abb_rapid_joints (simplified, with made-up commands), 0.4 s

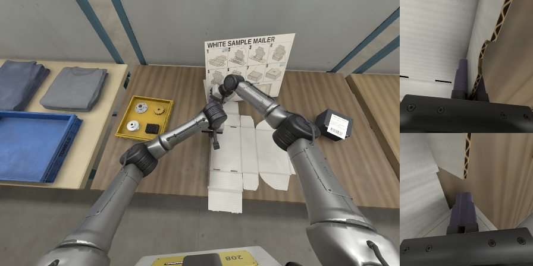R joints 66 20 -74 52 97 -64 30, 679 -99 35, 7 54 -84, 12 83 55, 0. L joints 52 0 -65 82 47 -103 58, 489 -81 39, 1 -1 -100, 16 99 0, 3. Torso joints 338. Base. Head -4 66. Camera 220 -4 644, 41 -3 -91, -7 -100 0
T_ROB_R: MoveAbsJ [65.9,19.6,-73.6,51.9,96.5,-63.5,29.7], v10, fine, tool0;
T_ROB_R: g_MoveTo 0.0;
T_ROB_L: MoveAbsJ [51.7,0.5,-65.3,82.5,46.8,-103.3,58.4], v10, fine, tool0;
T_ROB_L: g_MoveTo 2.5;
Set_torso [337.7];
Set_base [0.0,0.0,0.0];
Set_head [-4.1,66.0];

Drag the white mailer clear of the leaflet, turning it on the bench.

T_ROB_R: MoveAbsJ [65.7,19.3,-73.7,51.1,96.0,-62.6,29.7], v10, fine, tool0;
T_ROB_L: MoveAbsJ [51.2,0.9,-66.1,84.1,47.3,-104.0,57.5], v20, fine, tool0;
T_ROB_L: g_MoveTo 0.1;
Set_base [0.0,0.1,0.0];
